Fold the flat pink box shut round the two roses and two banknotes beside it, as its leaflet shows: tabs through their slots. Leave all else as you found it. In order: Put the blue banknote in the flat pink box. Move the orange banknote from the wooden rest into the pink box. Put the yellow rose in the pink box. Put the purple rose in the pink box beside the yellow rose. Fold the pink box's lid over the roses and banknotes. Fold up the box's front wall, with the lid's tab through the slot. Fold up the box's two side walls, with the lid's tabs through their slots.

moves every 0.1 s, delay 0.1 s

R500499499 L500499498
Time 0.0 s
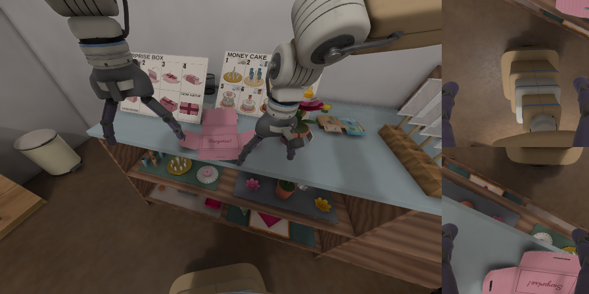C544 R534578319500600500401500485126t500426646i500574647e582496296 L461554314500600500599500515126t500575646i500426647e433483262 E491543

R500496499e500503504 L500496498
R500489498e501504509 L500490498e502492500
R499481498e501500511 L499481499e503483499
R500475499e500495510 L499475499e504478498
R500471499e498487506 L500471499e506476497
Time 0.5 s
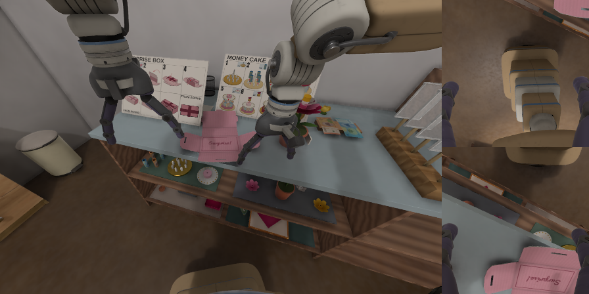C544 R534578320500600500401500485126t500426646i500574647e583501299 L461554315500600500599500515126t500575646i500426647e433484261 E491543

R499472498e497481502 L500472498e505477498
R499475498e497479500 L499475498e504478499
R499478499e498480500 L499479499e503480500
R500479499e498480500 L500480499e502480500
R500484499e499482501 L500484499e500481502
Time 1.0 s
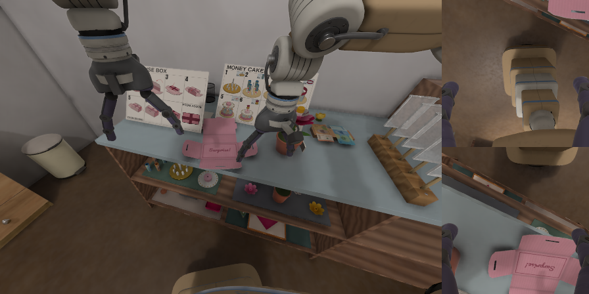C544 R534577321500600500401500485126t500426646i500574647e583503301 L461553316500600500599500515126t500575646i500426647e435483261 E491543

Re499489502 Le499487503
hold
L499499499
hold
hold
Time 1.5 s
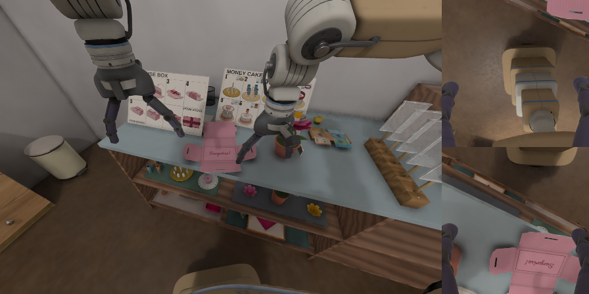C544 R534579322500600500401500485126t500426646i500574647e583503302 L461555317500600500599500515126t500575646i500426647e435482262 E491543

hold
B500499503
B499496511
B498491520
R500498498 B498487530
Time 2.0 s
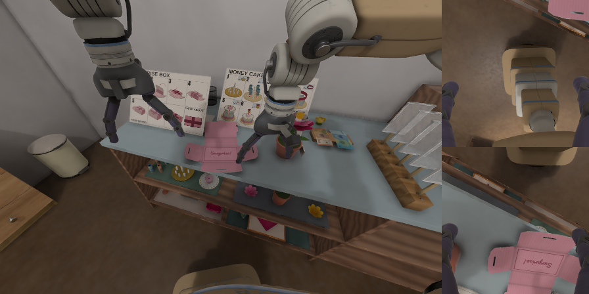C544 R534579322500600500401500485126t500426646i500574647e583503301 L461555317500600500599500515126t500575646i500426647e435482262 E491543

B498484538
B497481546
B496478554
B496475561
B496472568
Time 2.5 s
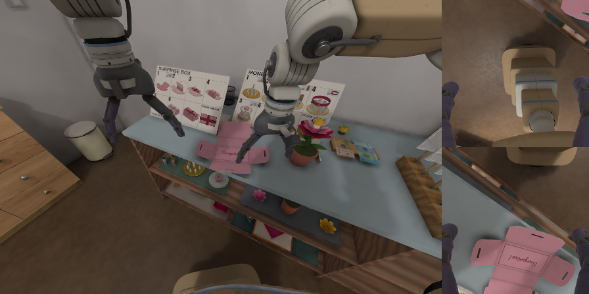C544 R534579322500600500401500485126t500426646i500574647e583503300 L461555317500600500599500515126t500575646i500426647e434482263 E491543

B496469573
B496467578
B496466581
B495466583
B495465585
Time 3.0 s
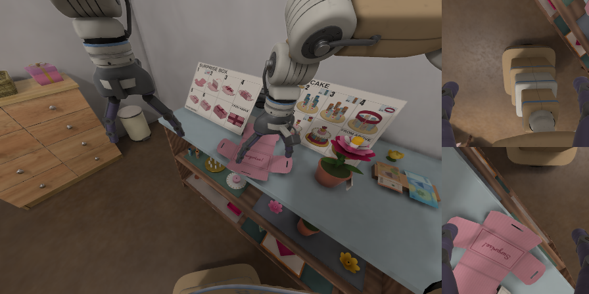C544 R534579322500600500401500485126t500426646i500574647e583503300 L461555317500600500599500515126t500575646i500426647e434482264 E491543

B495464586
B496464586
B496466581
B496466580
B496468575
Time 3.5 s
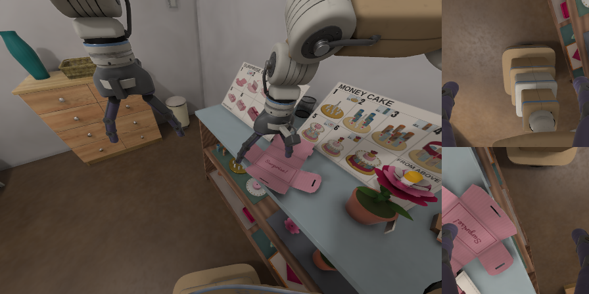C544 R534579322500600500401500485126t500426646i500574647e583503300 L461555317500600500599500515126t500575646i500426647e434482264 E491543

B496471570
B496473566
B496476558
B497479551
B497483542
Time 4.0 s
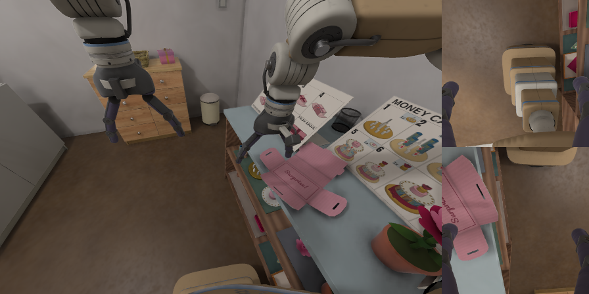C544 R534579322500600500401500485126t500426646i500574647e583503301 L461555317500600500599500515126t500575646i500426647e434482263 E491543

B498486534
B498489525
B499493516
B499497506
hold
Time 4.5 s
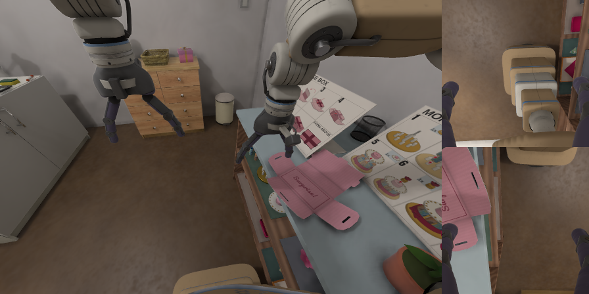C544 R533579322500600500401500485126t500426646i500574647e582503302 L460555317500600500599500515126t500575646i500426647e434482262 E491543

hold
hold
hold
E493500
E473501
E443503
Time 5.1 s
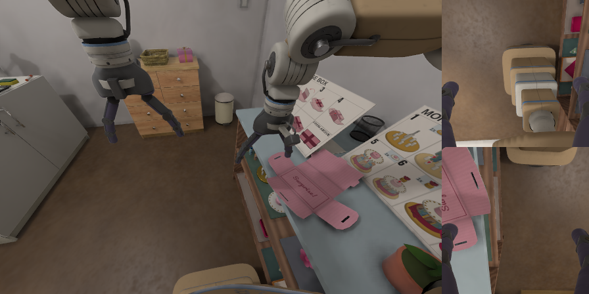C544 R532579322500600500401500484126t500426646i500574647e582503303 L459555316500600500599500516126t500575646i500426647e434482261 E491543

E409504
E379506
E359506
E348507
E348507
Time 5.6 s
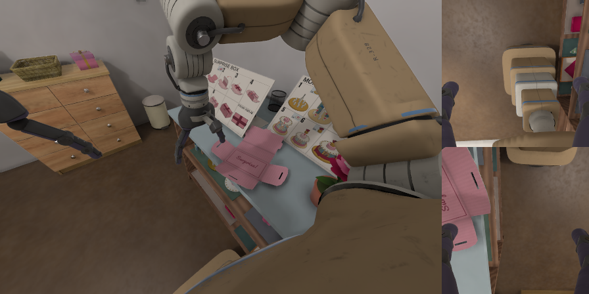C545 R481578324500600500423500436126t500426646i500574647e533503333 L421554282500600500577500564126t500575646i500426647e428481221 E460545

E360506
E384505
E416504
E452502
hold
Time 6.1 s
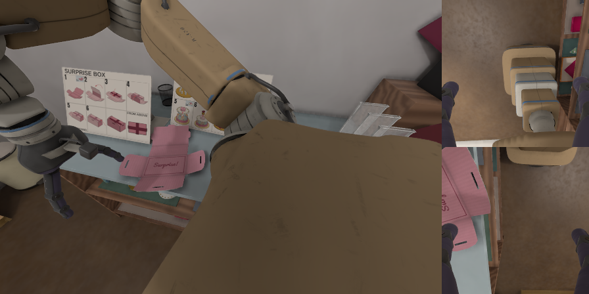C547 R429578293500600500478500403126t500426646i500574647e465502331 L406554223500600500523500597126t500575646i500426647e448481178 E423546

hold
hold
hold
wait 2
R503503507500499500500t500508500i500492500e504499505
R505507517500498500500t500512500i500488500e509498512
